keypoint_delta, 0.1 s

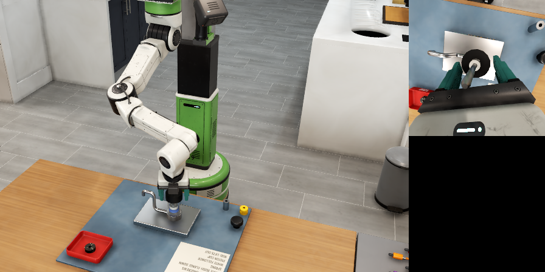R -80 953 1218, -1 94 34, 100 0 3, 72. Base. Camera 1078, 1 51 86, 100 -2 0

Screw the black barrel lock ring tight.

R524499507473500444447500533 B500500500
